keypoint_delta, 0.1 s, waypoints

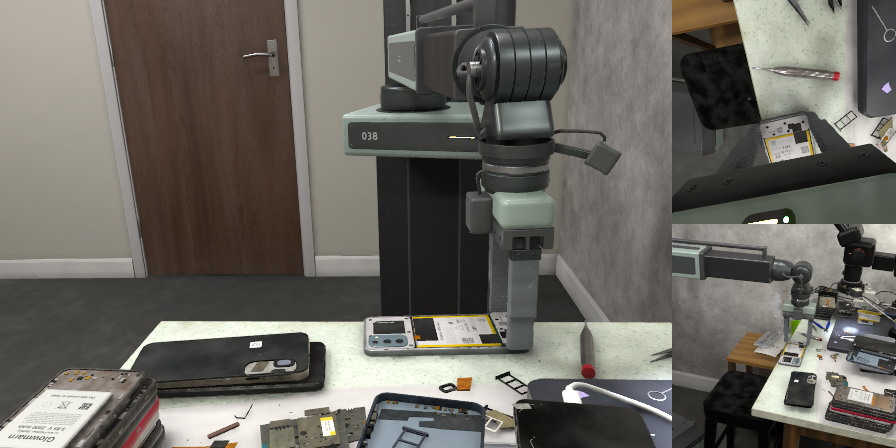R 169 282 549, 0 100 0, -5 0 -100, 70. Camera 303, -2 29 96, 100 5 0

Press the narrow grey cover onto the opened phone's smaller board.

R500500500500500505500500495
